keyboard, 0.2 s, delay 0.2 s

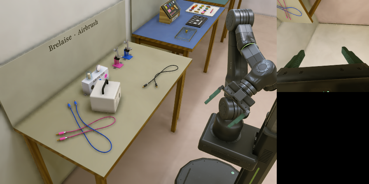R 309 636 655, -71 62 -33, 65 41 -64, 110. Base. Camera 998, 0 63 78, 100 -1 0

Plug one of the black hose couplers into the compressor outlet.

B 53 17 -0.2
